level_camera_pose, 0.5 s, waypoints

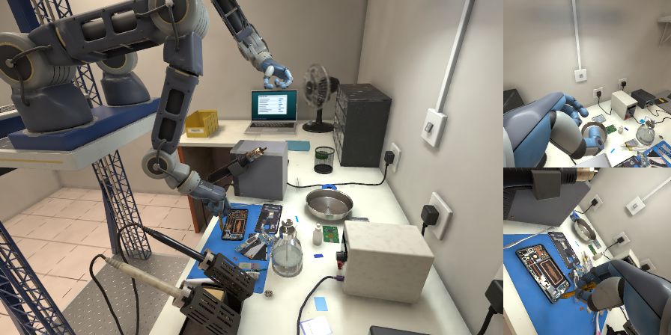R -119 416 551, 6 100 2, 100 -7 4, 0, tips 14 35 102, 20 48 104, 4 48 104, -9 32 49. L 71 127 786, -14 71 -69, -98 0 20, 13, tips 15 -21 90, 14 -58 91, 5 -37 62, -9 -34 55. Camera 516, -3 45 89, 100 6 0
R470604388506600502600493504000t500500500i500500500m500500500r500500500 L518532447486571431402500520013t500500500i500500500m500500500r500500500

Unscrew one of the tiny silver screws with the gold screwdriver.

R471604388505600495559493420000t499509496i498495497m500494497r500500501 L518532447486571431402500520014m500501500
